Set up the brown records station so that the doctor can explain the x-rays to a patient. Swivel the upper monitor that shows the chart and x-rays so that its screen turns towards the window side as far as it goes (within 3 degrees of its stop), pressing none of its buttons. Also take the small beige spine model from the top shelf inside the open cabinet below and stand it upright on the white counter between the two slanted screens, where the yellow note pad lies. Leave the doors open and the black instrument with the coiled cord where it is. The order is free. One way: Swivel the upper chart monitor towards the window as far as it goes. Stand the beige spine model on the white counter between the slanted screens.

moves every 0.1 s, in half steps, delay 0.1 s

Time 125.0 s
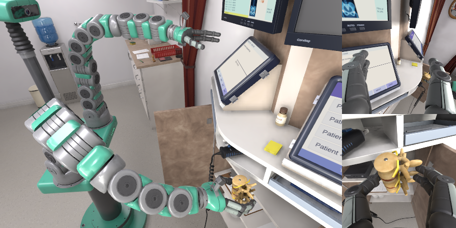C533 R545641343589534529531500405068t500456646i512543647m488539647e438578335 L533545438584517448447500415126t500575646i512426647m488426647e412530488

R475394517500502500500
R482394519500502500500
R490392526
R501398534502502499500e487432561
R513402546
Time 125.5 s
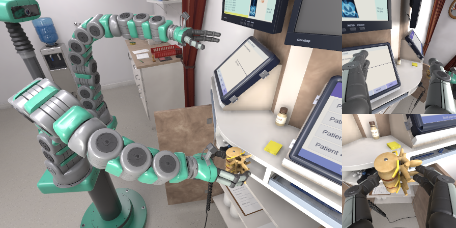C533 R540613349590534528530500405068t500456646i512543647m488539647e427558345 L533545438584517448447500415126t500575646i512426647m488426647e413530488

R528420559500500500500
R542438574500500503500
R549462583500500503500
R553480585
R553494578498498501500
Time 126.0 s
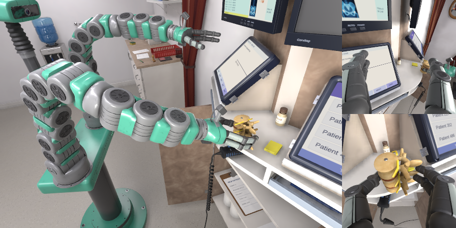C533 R550597367589536528529500404068t500456646i512543647m488539647e432547364 L533545438584517448447500415126t500575646i512426647m488426647e412530488

R550504570
R542514561500498503500
R534522550
R524526534
R514530522500500500500e519516508
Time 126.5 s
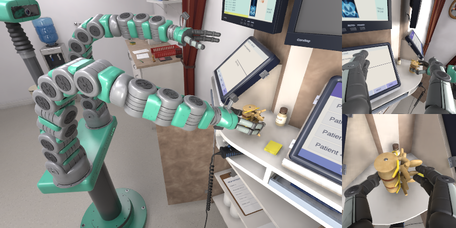C533 R561600383588538529531500405068t500456646i512543647m488539647e442549376 L533545438584517448447500415126t500575646i512426647m488426647e412530488

R506528511e512514503
R501524504e506512498
R500514500
hold
hold
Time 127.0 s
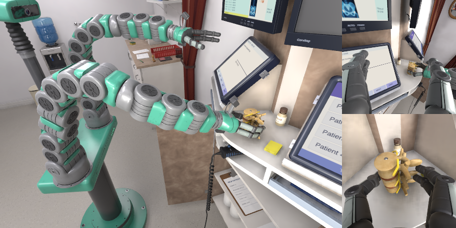C533 R563605385588537529531500405068t500456646i512543647m488539647e445552376 L533545438584517448447500415126t500575646i512426647m488426647e412530488

Rt500509499i500498500m500488498
Rt500504500i500499500m500495499
Rt500499500i500501500m500501500
Rt500499500i500501500
Rt500498500i500502500m500502500
Rt500498500i500502500m500502500
Rt500495500i500504500m500505500
Rt500490500i500510500m500515500
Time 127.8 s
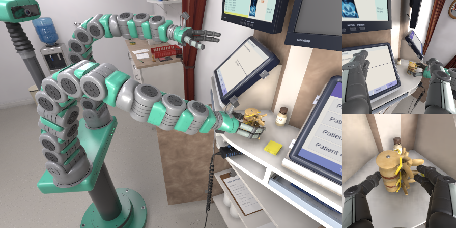C533 R563606385588537529531500405073t500454646i512546647m488541647e445552376 L533545438584517448447500415126t500575646i512426647m488426647e412530488

Rt500489500i500515499m500520499
Ri500515499m500518499
Ri500506499m500505499
Rt500499500i500498500m500498500
hold
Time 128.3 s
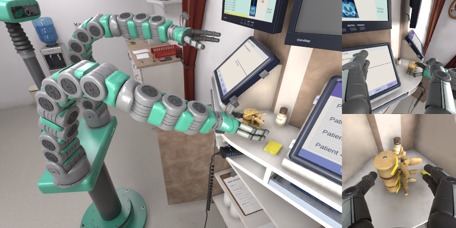C533 R563606385588538529531500405102t500442646i512562646m488561646e445552376 L533545438584517448447500415126t500575646i512426647m488426647e412530488

Ri500497500
Ri500498500
Rm500499500
hold
Rt500498500i500502500m500502500
R490498497t500492500i500508500m500507500
R479494493t500491500i500513500m500513500
R466488489t500488501i500510501m500511501
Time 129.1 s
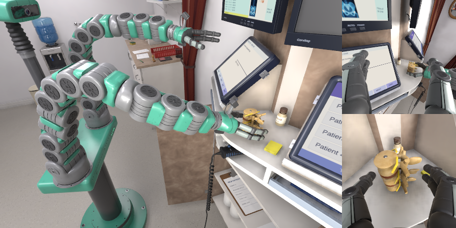C533 R561606385588538529531500405108t500437646i512562646m488562647e445552376 L533545438584517448447500415126t500575646i512426647m488426647e413530488

R455484484500500503500t500492500i500509500m500509500
R444480480498500504500t500494499
R434476478498500507500t500497499
R428470475497500510500
R426466474495498514500
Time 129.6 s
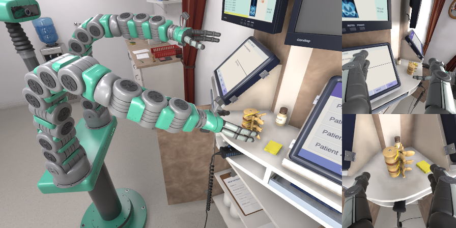C533 R549601381587539528531500405126t500426646i512574646m488573647e433546375 L533545438584517448447500415126t500575646i512426647m488426647e413530488

R433468476494498515500e457462539
R441468480495500514500
R454474483497500512500
R463478485497500512500
R477486490
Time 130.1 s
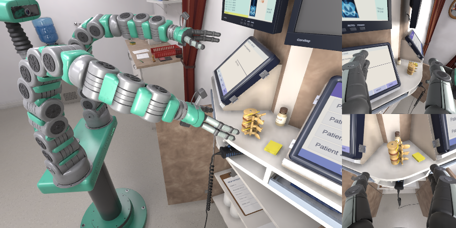C533 R532593375582551526530500405126t500425645i512574646m488574647e422537383 L533545438584517448447500415126t500575646i512426647m488426647e412530488

hold
R499500498
hold
hold
hold
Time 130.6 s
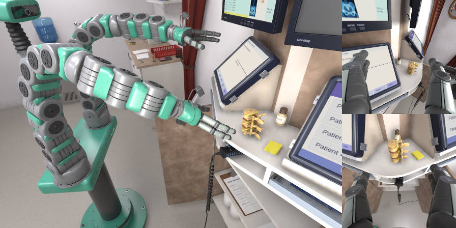C533 R530591374581553526531500405126t500425645i512574646m488574647e420535384 L533545438584517448447500415126t500575646i512426647m488426647e412530488

hold
hold
hold
hold
hold
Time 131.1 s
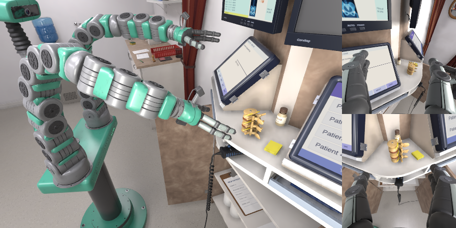C533 R530591374581553526531500405126t500425645i512574646m488574647e420535384 L533545438584517448447500415126t500575646i512426647m488426647e413530488

done
